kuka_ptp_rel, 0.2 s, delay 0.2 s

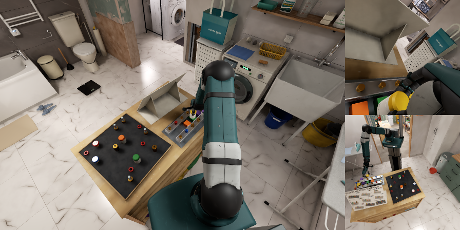R joints 21 57 100 -14 0, 616 -198 172, 0 0 -100, 93 -36 0, 33, tips 15 22 124, 24 70 125, 6 71 125. Torso joints 936. Base. Head -18 52. Camera 12 149 1001, 59 -19 -79, -31 -95 0

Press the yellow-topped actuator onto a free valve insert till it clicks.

PTP_REL {A1 2.90, A2 3.41, A3 -8.72, A4 5.24, A5 0.01}
GRIP(18.6)
